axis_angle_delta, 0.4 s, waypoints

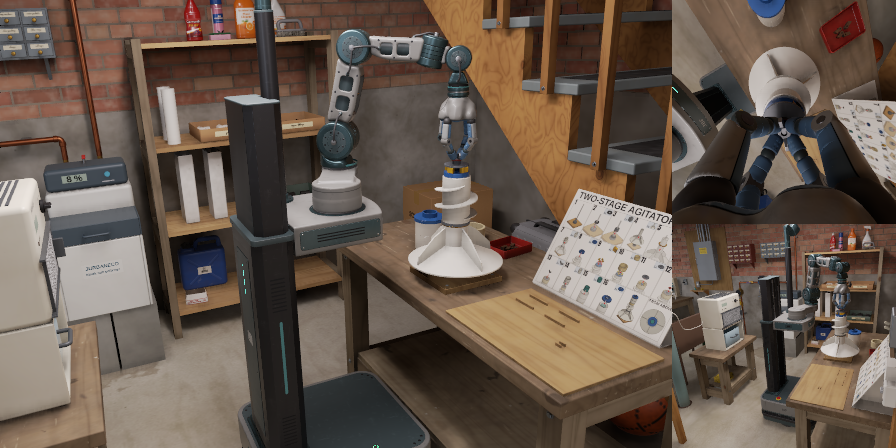R 413 -56 374, -1 0 -100, 32 -95 0, 13, tips 0 -16 157, 16 0 157, 0 17 157, -15 0 157. Base. Camera -532 -1426 712, 36 88 -31, 92 -39 -5

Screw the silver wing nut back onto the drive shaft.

position: 0.1 -0.1 0.1; rotation: -0.01 -0.01 -1.00 47.8; gripper: 0.0; thumb: 0.0 1.1 -0.6; index: -1.6 0.0 -0.9; middle: 0.0 -1.8 -1.0; ring: 1.8 0.0 -1.1
base: 0.0 0.0 0.0
